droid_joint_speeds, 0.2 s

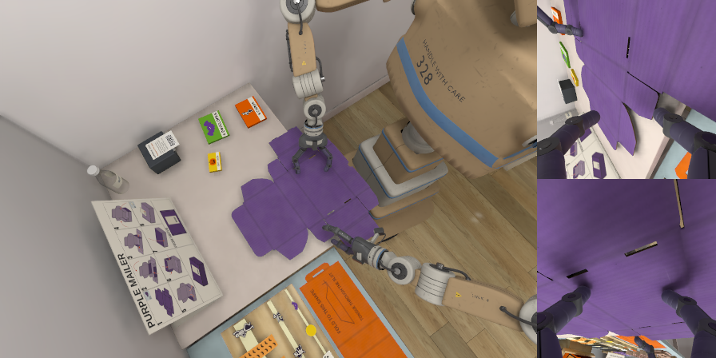R joints 82 23 -124 100 -20 -16 -6, 382 -56 19, 20 50 -84, -95 32 -4, 81, tips 0 -49 146, 0 48 146. L joints 62 54 -106 99 -1 0 55, 433 177 50, 44 -68 -58, -22 55 -81, 60, tips 0 39 146, 0 -38 146. Torso joints 505. Base. Camera 603 254 971, -7 -34 -94, -92 39 -7

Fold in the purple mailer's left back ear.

[-0.12, 0.11, -0.06, 0.25, 0.35, -0.54, -0.33, 0.36, 0.000, 0.000, 0.000, 0.000, 0.000, 0.000, -0.04, 0.00, 0.02, -0.05, 0.05, 0.07, 0.06, 0.52, 0.000, 0.000, 0.000, 0.000, 0.000, 0.000, 0.000, 0.000, 0.000, 0.00]
